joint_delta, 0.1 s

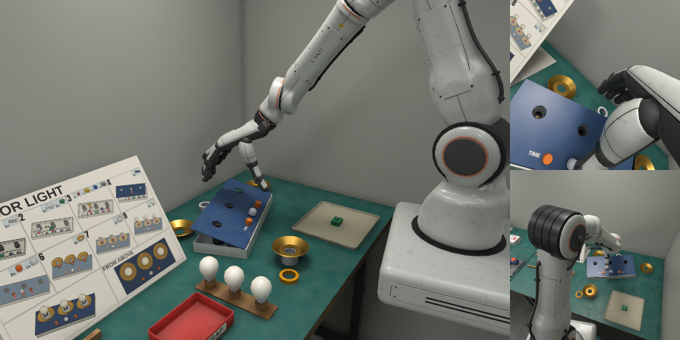R joints 19 18 120 67 17 -91, 626 -114 151, 3 1 -100, 100 4 3, 136, tips 22 -26 170, 30 157 171, 5 158 172, -18 159 167, -39 152 142. Torso joints 576. Base. Camera 151 775 594, 39 -84 -37, -91 -41 -1

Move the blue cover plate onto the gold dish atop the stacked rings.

R510535491588526354500t499494497i500506496m500505497r500506497l500506496 B500500500
